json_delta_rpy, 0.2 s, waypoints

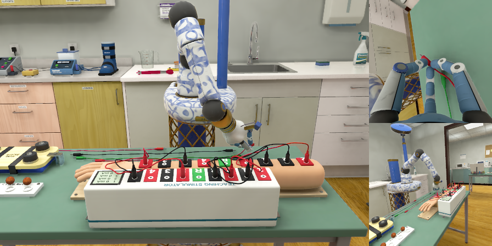R 376 200 849, -45 56 -70, 44 -54 -71, 6, tips 0 -15 147, 9 4 143, -6 3 142. Base. Camera 1356 -24 1297, -94 -1 -34, -1 100 -2

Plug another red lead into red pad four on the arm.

{"arm": {"position": {"x": 16.5, "y": -17.3, "z": 37.4}, "rotation": {"roll": -5.3, "pitch": -4.0, "yaw": 6.6}, "grip": 0.00, "thumb": {"thumb_x": 0.0, "thumb_y": 0.1, "thumb_z": 0.0}, "index": {"index_x": -5.7, "index_y": -0.9, "index_z": -2.6}, "middle": {"middle_x": 6.9, "middle_y": -0.9, "middle_z": -3.7}}, "base": {"forward": 0.0, "left": -0.1, "turn_left": 0.0}}
